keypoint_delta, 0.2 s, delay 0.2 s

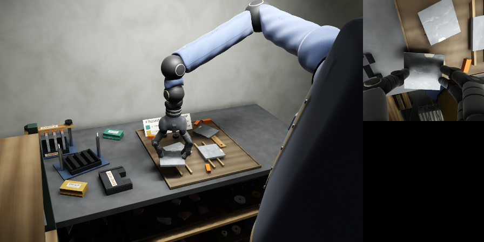R -1 698 1049, 1 100 -1, 99 -1 13, 71, tips 0 -45 176, 15 48 178, -15 48 178. Camera 1654, 3 46 89, 100 -5 0

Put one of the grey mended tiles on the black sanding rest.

R456493499522499550473501450t500530492i500475496m500474495
